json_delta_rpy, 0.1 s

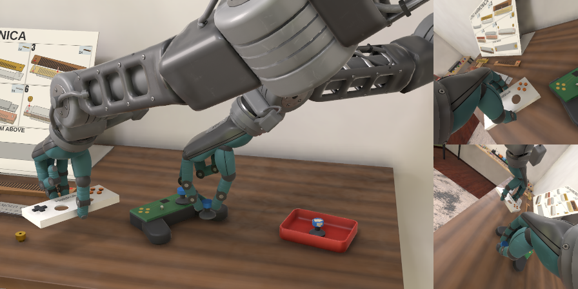R 449 -48 75, 0 0 -100, 100 -1 0, 9, tips 15 35 124, 23 60 125, 6 59 125, -10 42 56. L 655 3 75, 0 0 -100, -81 59 0, 51, tips 16 -12 124, 24 -78 125, 6 -78 125, -10 -43 56. Camera 242 800 496, 21 -91 -35, -98 -22 0

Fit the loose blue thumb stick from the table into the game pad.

{"right": {"position": {"x": 20.1, "y": -11.2, "z": -0.2}, "grip": 0.00}, "left": {"grip": 0.38}}
